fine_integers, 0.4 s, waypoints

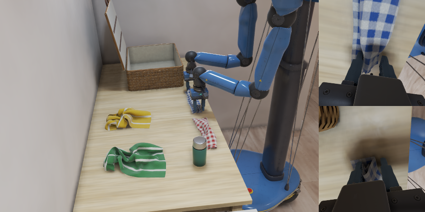R 377 -252 21, 0 0 -100, -100 -1 0, 36. L 376 -14 20, 1 0 -100, -100 0 -1, 36. Base. Camera 675 1417 926, -4 -86 -52, -99 9 -6
37719,-25197,2063,-22271,22114,26,3587,37634,-1353,2009,-22206,22184,-87,3588,0,0,0

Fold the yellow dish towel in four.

38966,-24767,7708,-23048,21394,10,3587,38953,-1079,7726,-23038,21415,-5,3588,8,-12,-3
